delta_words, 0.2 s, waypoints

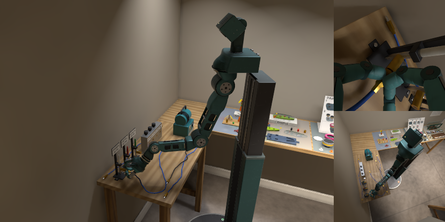R -238 1028 1332, -73 61 31, 6 -40 92, 4, tips 0 -15 136, 0 0 126, -13 8 137. Base. Camera 1930, 0 43 90, 100 -1 0

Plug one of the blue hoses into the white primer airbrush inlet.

R left 13 up 1 away 4 tipleft 1 open 10t500523479i483490485m529483467 B500500500
